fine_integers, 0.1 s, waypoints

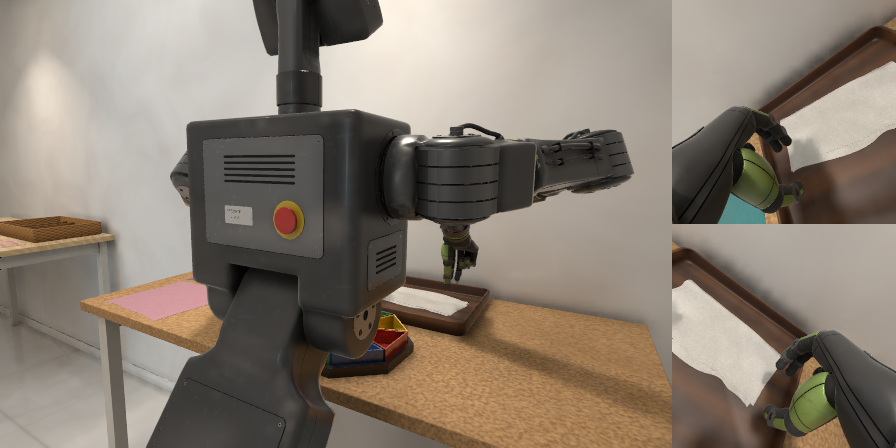R 548 -86 105, 2 5 -100, 100 1 2, 44, tips 15 17 124, 24 77 126, 6 77 126, -10 40 66, -22 39 59. L 547 115 104, 1 -6 -100, -100 1 -1, 44, tips 15 -17 124, 23 -76 125, 7 -76 125, -10 -40 66, -21 -39 59. Base. Camera -448 -349 386, 85 51 -14, 52 -85 1
54755,-8630,10532,-21950,-22156,-743,4423,1521,1743,12413,2406,7667,12561,620,7665,12568,-971,3993,6599,-2173,3937,5921,54651,11490,10353,21859,-22074,735,4397,1503,-1739,12400,2339,-7636,12502,650,-7635,12491,-987,-4017,6628,-2110,-3942,5942,0,0,0

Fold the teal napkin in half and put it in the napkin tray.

54769,-8668,10492,-21956,-22153,-743,4482,1588,1673,12357,2401,7633,12558,576,7711,12539,-973,3993,6613,-2146,3961,5889,54636,11467,10365,21764,-21990,633,4319,1516,-1759,12383,2335,-7643,12499,676,-7642,12475,-994,-4006,6576,-2169,-3915,5954,-4,5363,-1
